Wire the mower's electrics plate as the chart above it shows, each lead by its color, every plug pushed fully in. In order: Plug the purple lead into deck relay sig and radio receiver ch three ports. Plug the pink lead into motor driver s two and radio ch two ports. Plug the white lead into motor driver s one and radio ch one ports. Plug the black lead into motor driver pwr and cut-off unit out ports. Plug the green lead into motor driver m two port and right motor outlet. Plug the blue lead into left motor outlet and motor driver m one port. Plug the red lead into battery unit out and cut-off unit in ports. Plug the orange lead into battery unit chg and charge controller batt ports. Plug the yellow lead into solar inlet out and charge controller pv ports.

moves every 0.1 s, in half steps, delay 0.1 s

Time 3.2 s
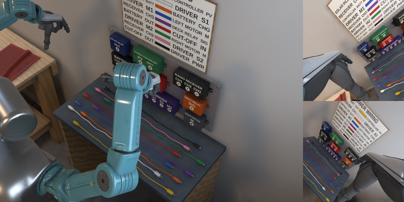C548 R501703439500600500554500584072t515488623i516605624m506544574e480713377 L415711525500600500447500415072t515512623i516395624m506456574e342705506

B519479491
B527470487
B534463484
B538458482
B539456481
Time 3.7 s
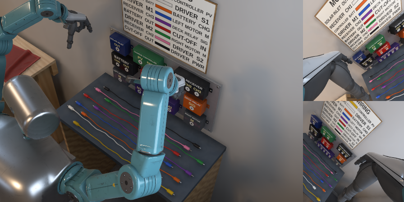C548 R522703436500600500558500582072t515488623i516605624m506544574e496713376 L440712526500600500443500418072t515512623i516395624m506456574e363705510

B539457481
B536460482
B531466485
B524474488
B515483492
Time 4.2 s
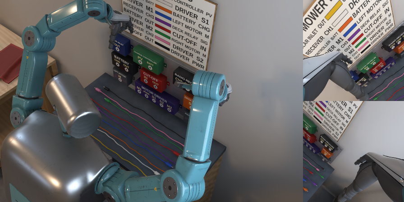C548 R554704430500600500563500578072t515488623i516605624m506544574e524713371 L478712525500600500437500422072t515512623i516395624m506456574e400705515

B506493497
hold
hold
hold
hold
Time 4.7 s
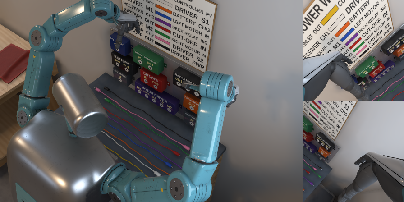C548 R557703429500600500564500577072t515488623i516605624m506544574e529713370 L482711525500600500437500423072t515512623i516395624m506456574e408705515

hold
hold
hold
hold
R502502501 L500502500
Re502496492 Le495494503
